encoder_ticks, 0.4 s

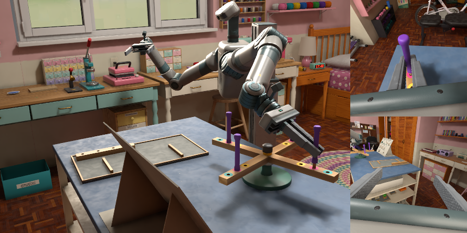R joints 52 29 -2 100 -71 85 -26, 617 -166 292, 13 99 -10, 99 -13 -5, 128. L joints 32 118 -83 64 69 -62 -74, -56 1083 145, -61 61 -50, 71 71 0, 12. Torso joints 519. Base. Camera 292 2027 548, 5 -95 -29, -100 -4 -4
2634,2375,2026,3183,1238,3013,1747,128,2411,3391,1099,2777,2830,1347,1203,12,519,0,0,2048

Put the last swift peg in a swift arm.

2634,2375,2026,3183,1238,3013,1747,128,2414,3381,1084,2777,2825,1354,1220,0,519,0,0,2048
